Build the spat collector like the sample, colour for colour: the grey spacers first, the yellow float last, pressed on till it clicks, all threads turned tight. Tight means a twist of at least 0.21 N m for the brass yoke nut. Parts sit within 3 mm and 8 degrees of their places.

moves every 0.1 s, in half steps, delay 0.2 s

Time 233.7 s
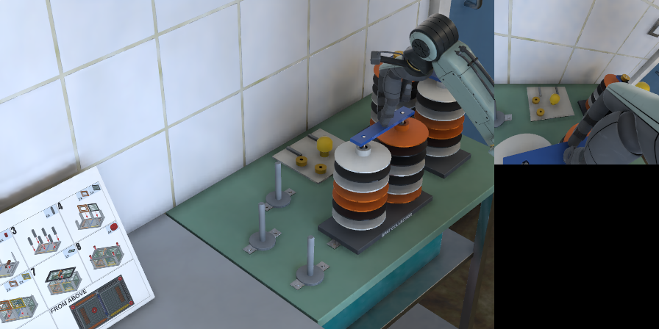C536 R565738612484598490495510599000t520545648i522566650m508554576r487551568e638729547

R500512500
R500504500
hold
hold
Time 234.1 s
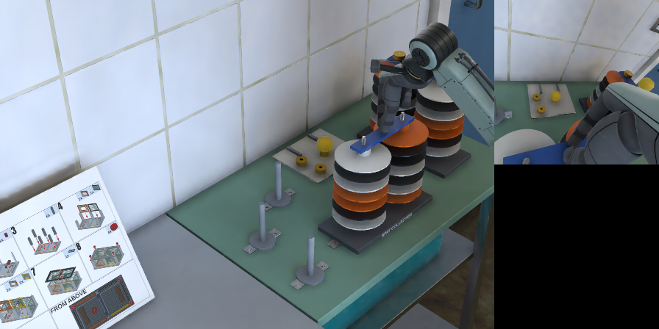C536 R565741612484598490495509599000t520544648i522565650m508554576r487551568e639729546

R500504500t501509498i501491497
Rt500503499i500497499
R500502500t500499500i500501500
R500498500
R500482500i500501500
R497464501t501500500i500501500
R489460510501494498500t500497500i499504500m500499502r500499502
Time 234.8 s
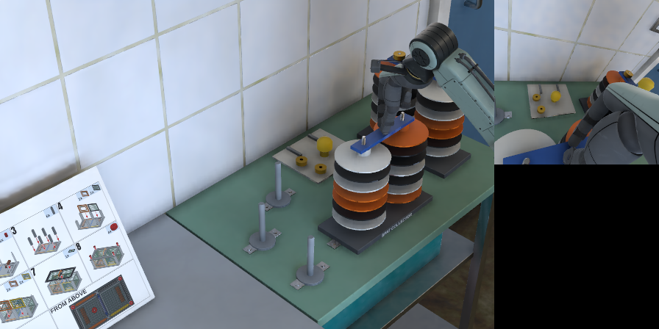C536 R565741612484598490495510599000t520542649i522567650m508554576r487551568e639729546

R478466524500486496500t500493500i499509500m500501505r500498506
R465474542501478494500t499490500i498511500m500499508r500499506
R452482555503472492500t500488500i499512500m500499504r500499507
R448498557504468493500t500488500i499512500m500497506r500499506
